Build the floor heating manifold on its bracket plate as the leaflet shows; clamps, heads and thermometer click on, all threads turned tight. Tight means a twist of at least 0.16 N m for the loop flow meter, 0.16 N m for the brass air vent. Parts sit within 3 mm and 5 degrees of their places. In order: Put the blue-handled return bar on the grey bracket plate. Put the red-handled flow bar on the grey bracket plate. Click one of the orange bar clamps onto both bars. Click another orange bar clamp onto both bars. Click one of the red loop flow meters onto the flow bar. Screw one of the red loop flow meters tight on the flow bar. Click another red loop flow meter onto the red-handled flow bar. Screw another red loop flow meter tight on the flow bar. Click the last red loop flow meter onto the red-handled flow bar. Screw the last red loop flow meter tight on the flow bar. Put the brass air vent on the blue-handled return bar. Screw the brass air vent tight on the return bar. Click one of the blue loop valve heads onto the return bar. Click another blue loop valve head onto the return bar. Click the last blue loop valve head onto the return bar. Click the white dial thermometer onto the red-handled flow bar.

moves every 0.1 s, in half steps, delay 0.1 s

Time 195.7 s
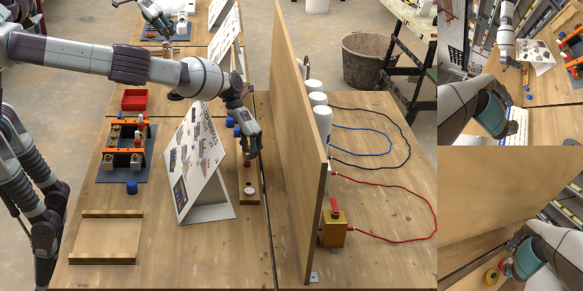C535 R527776645500600500553500415026t521535653i530583654m506581654e433671601 L440714766544589515443515581036t521470653i530414654m506414654e309658843

R500518500t501505499i500497500m500498500
R500510500t500496501i500502501m500501501
Rt500500501i500499500m500499500
Rt500496501i500501500m500501500
hold
Rt500501500i500499500m500499500
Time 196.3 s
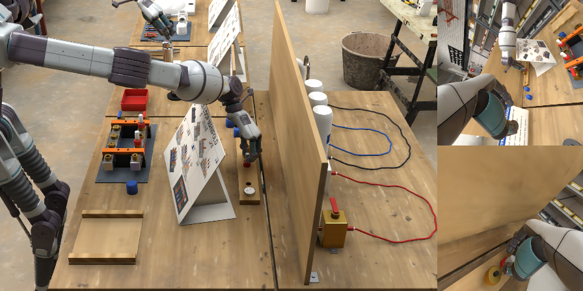C535 R527779645500600500553500415024t522536653i530581654m506581654e433674602 L440714766544589515443515581036t521470653i530414654m506414654e309658843

Rt500505500i500496500m500496500
hold
Rt500504500i500496500m500495500
Rt500504500i500496500m500496500
Rt500504500i500496500m500495500
Rt499504500i500495500m500495500
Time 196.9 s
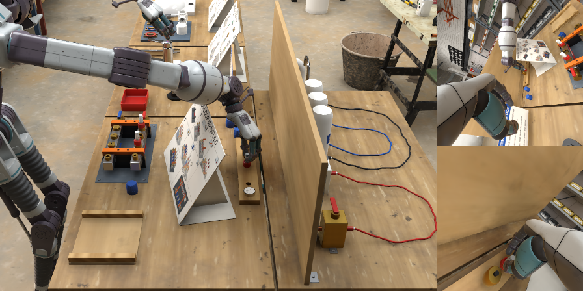C535 R527779645500600500553500415013t522542653i530576654m506575654e433674602 L440714766544589515443515581036t521470653i530414654m506414654e309658843

Rt499504500i500495500m500495500
Rt500499500i500495500m500501500
Ri500495500
Rt500503499i500499500m500498499
Rt500508498i500499499m500496499
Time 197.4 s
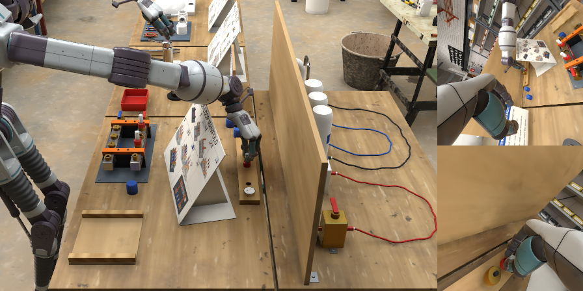C535 R527779644500600500553500415008t522542654i530569655m506573655e433674602 L440714766544589515443515581036t521470653i530414654m506414654e309658843

Rt500509498i500499499
Ri500497499
Rt500507498m500496499
hold
Rt500507498i499497499
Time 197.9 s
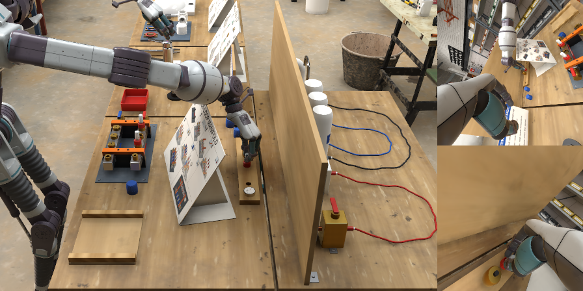C535 R527779645500600500553500415004t522545653i530568654m505572655e433674602 L440714766544589515443515581036t521470653i530414654m506414654e309658843

R500498500m501495498
R500482500
R500462500e502470492
R501446502t500508498e501460490
R499438506i500496499e501460490
